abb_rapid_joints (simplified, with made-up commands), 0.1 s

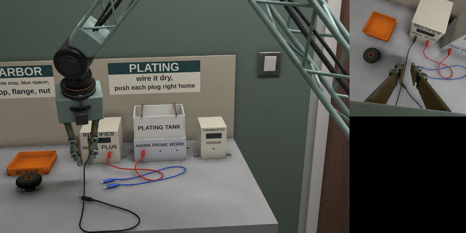R joints -29 34 100 -26 35 67, 811 338 103, 33 -10 -94, -30 -95 0, 24. Torso joints 22. Base. Camera -244 693 584, 80 -51 -32, -55 -84 -2
MoveAbsJ [-29.1,33.7,100.5,-26.5,34.5,67.4], v10, fine, tool0;
g_MoveTo 23.8;
Set_torso [21.9];
Set_base [0.0,0.0,0.0];

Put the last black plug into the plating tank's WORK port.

MoveAbsJ [-31.7,31.4,105.3,-26.5,31.9,65.7], v300, fine, tool0;
